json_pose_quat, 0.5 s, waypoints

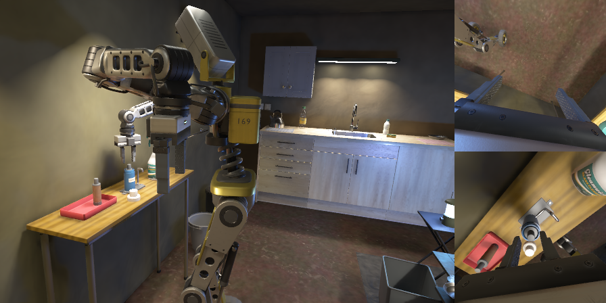R 482 -196 156, 0 0 -100, -69 -72 0, 38. L 57 572 343, 0 0 -100, 0 100 0, 110. Base. Camera -85 1093 517, 7 -97 -22, -100 -8 4
{"right": {"position": [0.482, -0.196, 0.156], "rotation": [0.002, -0.928, 0.372, 0.000], "gripper": 0.038}, "left": {"position": [0.057, 0.572, 0.343], "rotation": [0.000, 0.000, -1.000, 0.000], "gripper": 0.110}, "base": [0.000, 0.000, 0.000]}

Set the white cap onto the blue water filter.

{"right": {"position": [0.444, -0.133, 0.148], "rotation": [0.002, -0.985, 0.172, -0.001], "gripper": 0.053}, "left": {"position": [0.057, 0.571, 0.343]}}
